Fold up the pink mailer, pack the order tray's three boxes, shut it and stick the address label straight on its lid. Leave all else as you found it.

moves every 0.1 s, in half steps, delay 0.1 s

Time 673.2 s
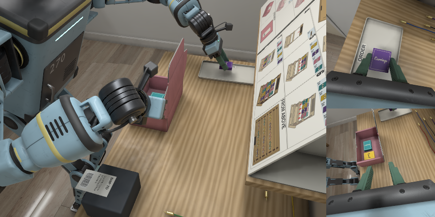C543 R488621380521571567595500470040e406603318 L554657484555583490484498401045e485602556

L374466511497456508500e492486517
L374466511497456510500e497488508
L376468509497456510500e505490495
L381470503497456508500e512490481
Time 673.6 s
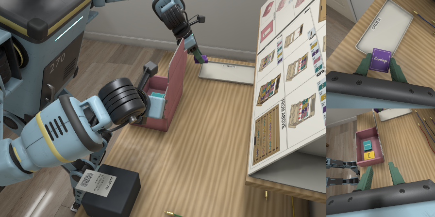C543 R488621380521571567595500470040e406603318 L526650486551586504515495401045e484599559

L393474483497454508500e526490453
L410480459495452509500e536472422
L424490428495448511500e543446382
L435496403495442511500e540428356
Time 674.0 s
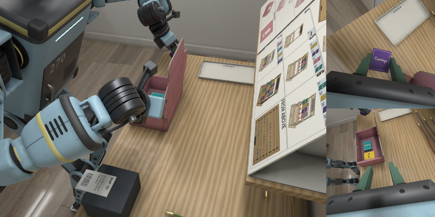C543 R488621381521571567595500470040e406603318 L505645481543589517548494412045e491593543

L443498388497440512500e526424342
L448498381495438511500e505430341
L450498379493438511500e494464354
L451506387493442511500e489502376
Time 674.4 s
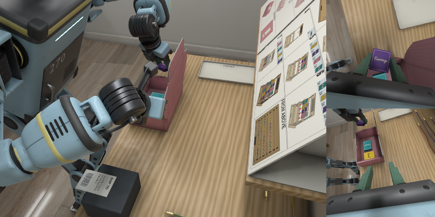C543 R488621380521571567595500470040e406603318 L492644453522592531585497448045e494580510

L460528412495454507500
L475548442495470505500
L487566472498486504500
L497570492
